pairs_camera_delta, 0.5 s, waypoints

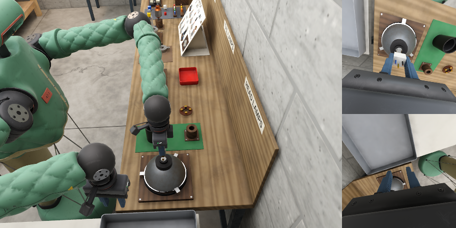R -164 256 752, 5 70 71, -100 -2 9, 38. L -34 128 964, 5 69 72, -3 -72 70, 29. Base. Camera 1782, -4 -70 -72

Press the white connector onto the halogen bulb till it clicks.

R: position x=+0 y=+0 z=+0 rotation rx=-0.1 ry=-0.6 rz=-0.2 | L: position x=+2 y=+12 z=+13 grip=-12 | base forward=+0 left=-1 turn_left=+0.0
